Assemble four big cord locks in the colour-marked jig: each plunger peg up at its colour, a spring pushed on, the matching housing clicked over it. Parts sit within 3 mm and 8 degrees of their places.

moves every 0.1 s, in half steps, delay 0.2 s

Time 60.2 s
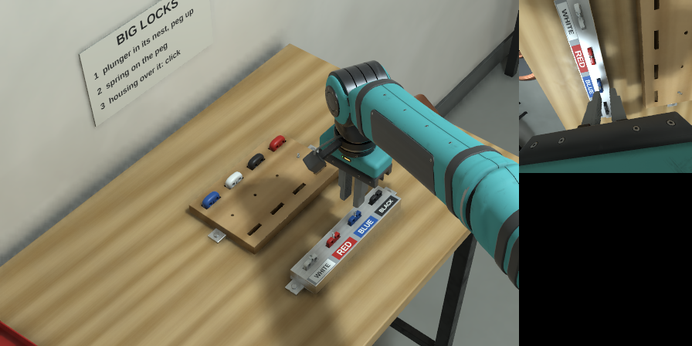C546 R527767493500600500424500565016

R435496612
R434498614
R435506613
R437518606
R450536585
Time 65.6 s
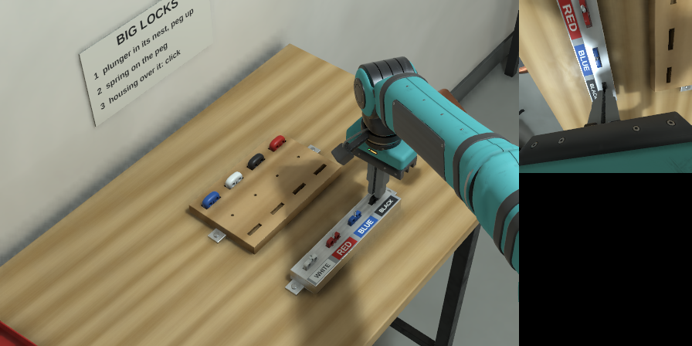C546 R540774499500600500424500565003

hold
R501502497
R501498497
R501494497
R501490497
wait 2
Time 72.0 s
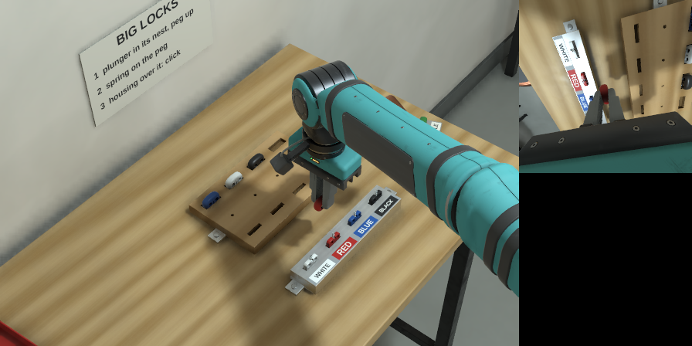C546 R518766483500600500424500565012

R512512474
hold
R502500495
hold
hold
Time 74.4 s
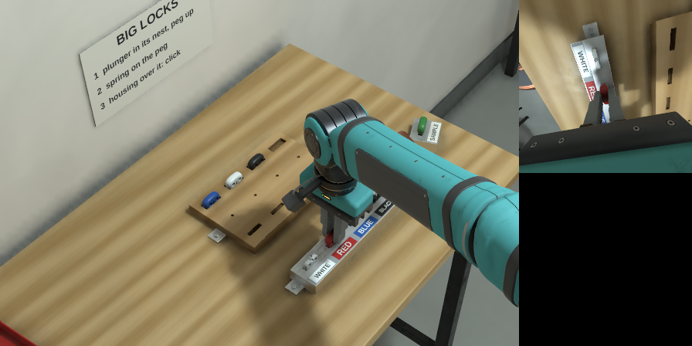C546 R520775477500600500424500565012

R502514499
R502506499
R502498499
R502490499
hold
hold
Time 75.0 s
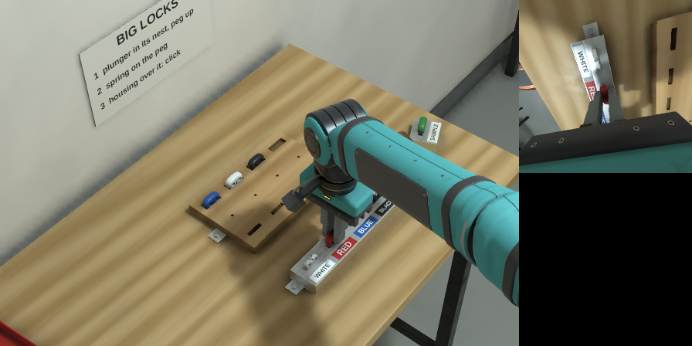C546 R520775477500600499424500565012

R501492497
hold
hold
hold
R499500498
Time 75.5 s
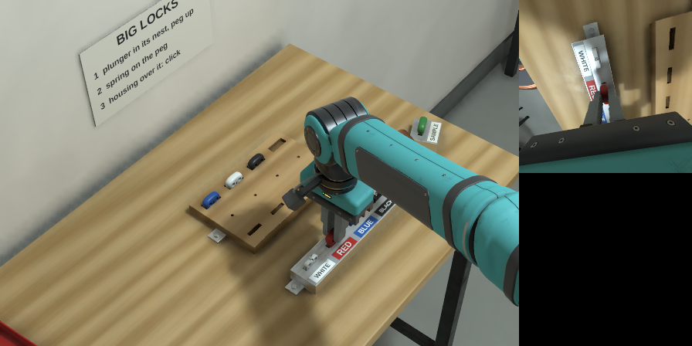C546 R521774477500600500424500565012

R499504498
hold
R501504497500500500512
R502502499
hold
hold
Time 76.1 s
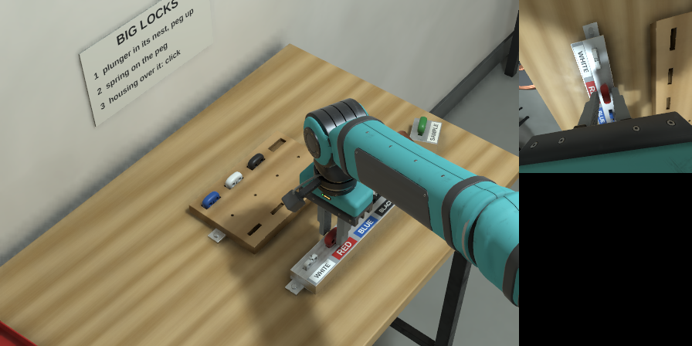C546 R521775476500600500424500565024

R499496498
R499484498
R497472499
R490462508
R475460520
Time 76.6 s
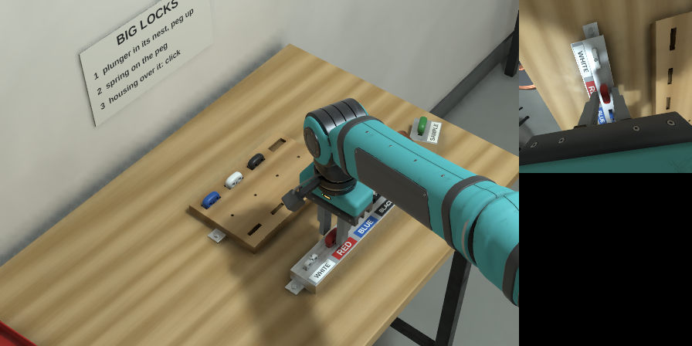C546 R520773477500600500424500565024

R449468542
R424480565
R403490583
R391496592
R386498595
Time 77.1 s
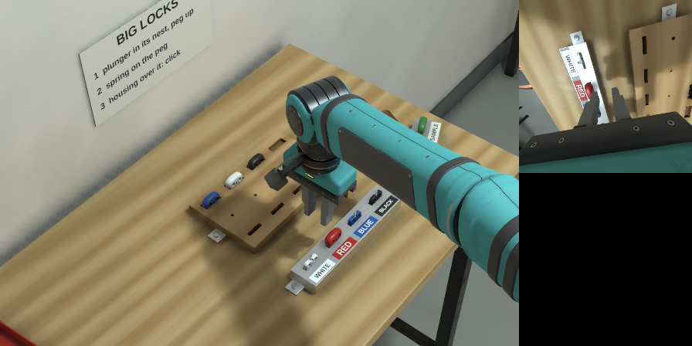C546 R510768485500600500424500565024

R386498595
R386500595
R389506592
R405520578
R427532561
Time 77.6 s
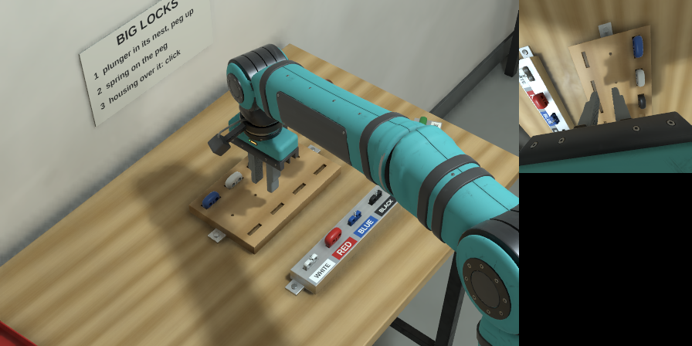C546 R488768504501600499424501565024

R456540536
R477540519
R494534507
R498526501
R502516499
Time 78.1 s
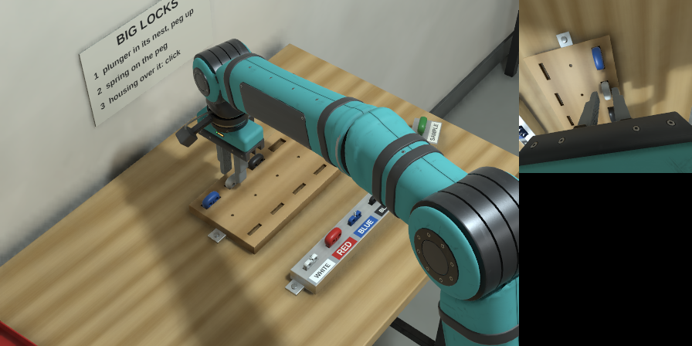C546 R479775512500600500424501565024

hold
R502502499
hold
hold
R502498499500500500476
hold
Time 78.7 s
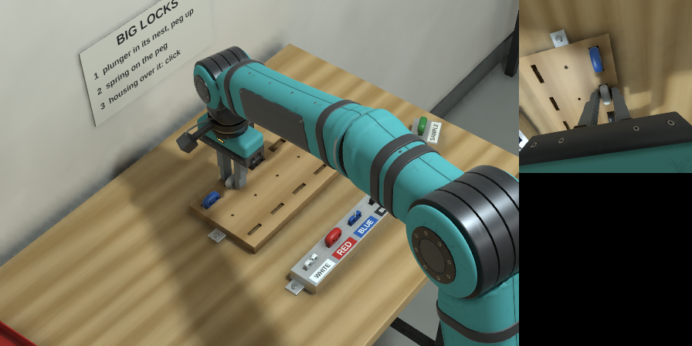C546 R479778512500600500424500565024

hold
hold
R501492497
R501484497
R501472497
R502460499
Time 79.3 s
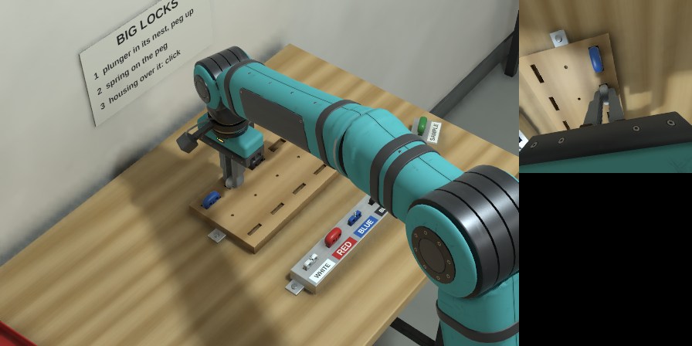C546 R479778512500600500424500565012

R506448493
R514440480
R530444455
R548456429
R563474406
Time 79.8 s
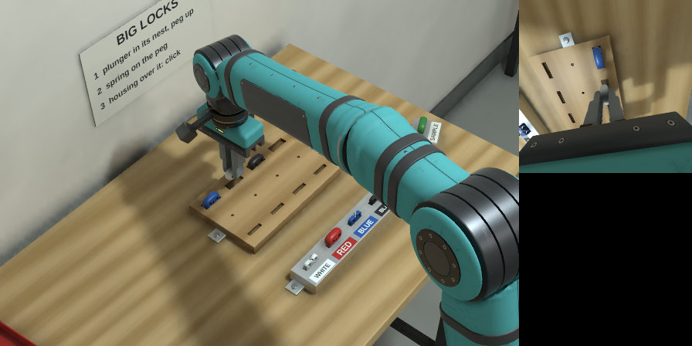C546 R480770511500600500424500565012

R572486394
R576494389
R577496386
R577498386
R577498386
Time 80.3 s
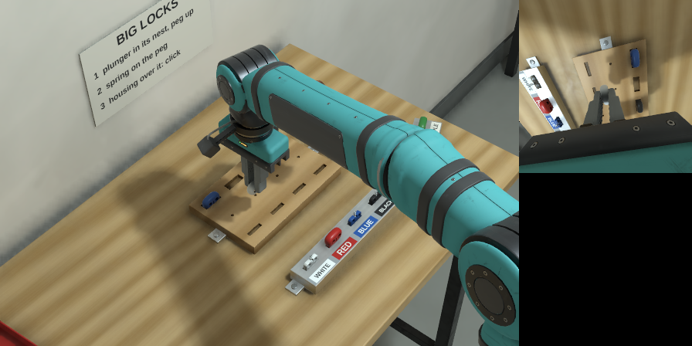C546 R492765493500600500424500565012

R576500389
R572502394
R561508411
R544514435
R526514461
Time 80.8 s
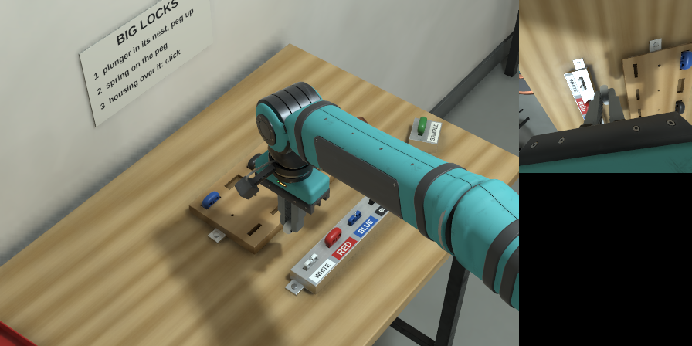C546 R506766472500600500424500565012

R514510480
hold
hold
R501498497
hold
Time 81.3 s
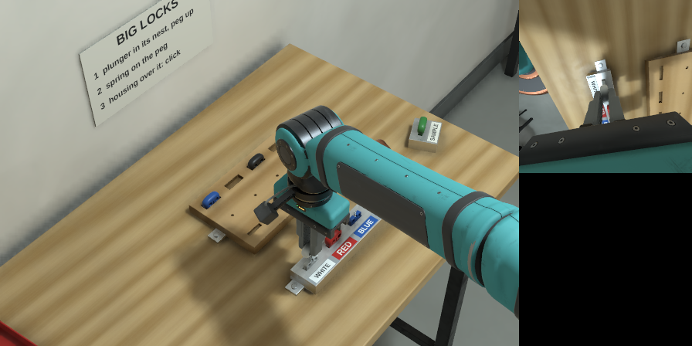C546 R511768465500600500424500565012

hold
R499504498
R499512498
R499518498
R502522499
R502522499
R501520497
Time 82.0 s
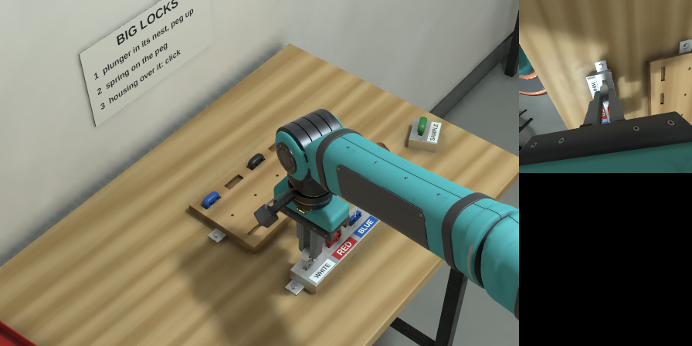C546 R510770465500600500424500565012

R501518497
R501514497
R502510499
hold
hold
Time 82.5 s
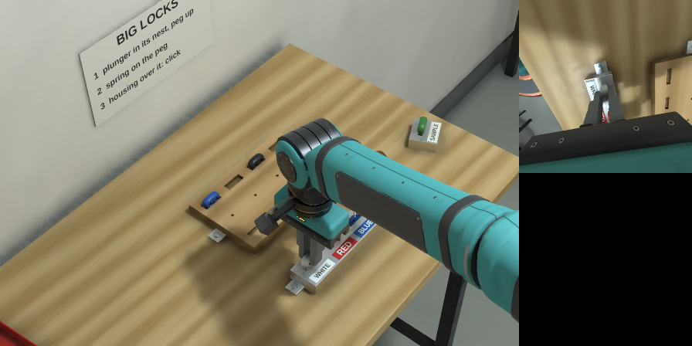C546 R510774465500600500424500565012

hold
R499506498
R499514498
R499520498
R501524497
hold
R502522499500500500500
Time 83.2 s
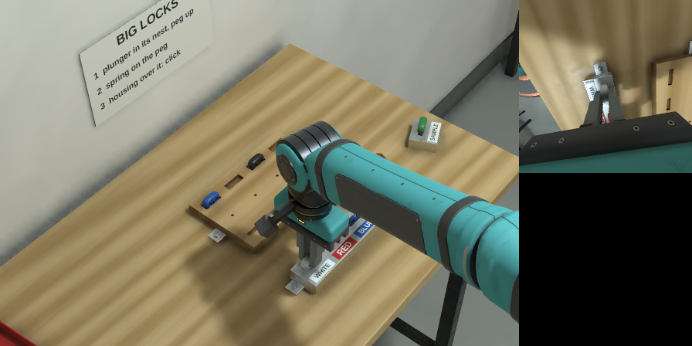C546 R510775465500600500424500565012

R502514499
R502506499
R502496499
R502490499
hold
R501490497
hold
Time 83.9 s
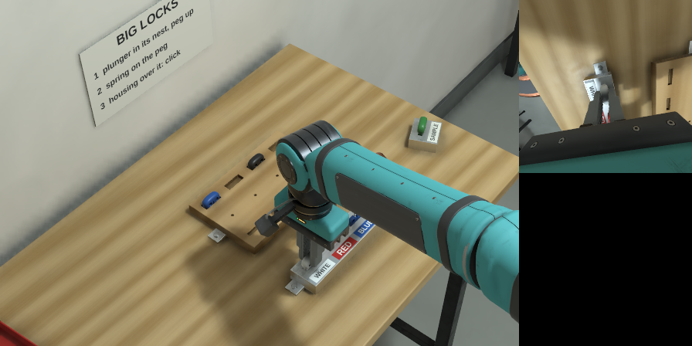C546 R511775465500600500424500565012

hold
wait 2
R500500500
R499502498
R499504498
R501504497500500500512
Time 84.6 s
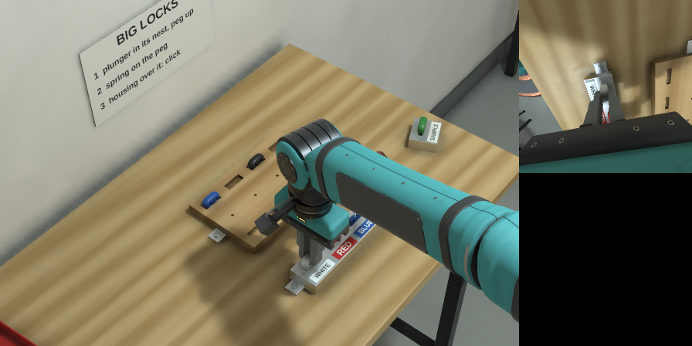C546 R510774465500600500424500565012

hold
R502502499
hold
R502496499
R501484497
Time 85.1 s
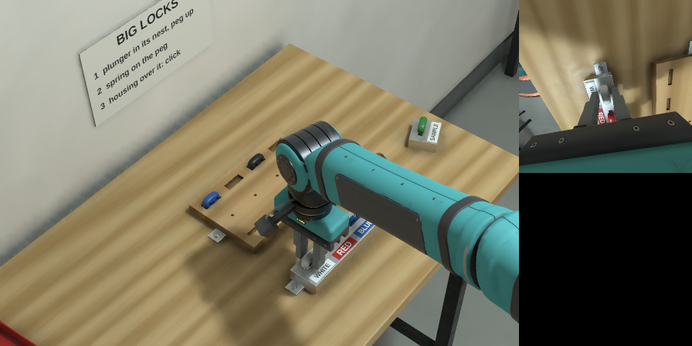C546 R510775465500600500424500565024

R500472500
R490462508
R475460520
R448468543
R424480565
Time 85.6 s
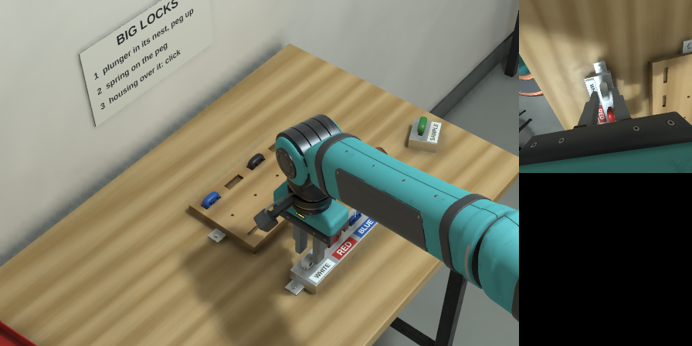C546 R509770466500600500424500565024

R403490583
R392496593
R387498597
R387498597
R387500597
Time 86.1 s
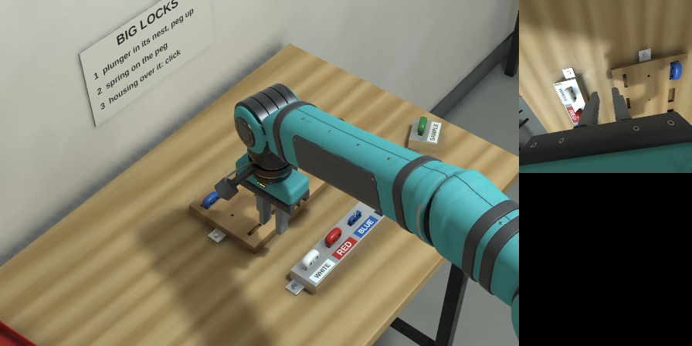C546 R492768481500600500424501565024

R390506594
R406520580
R429532561
R456540538
R479540518
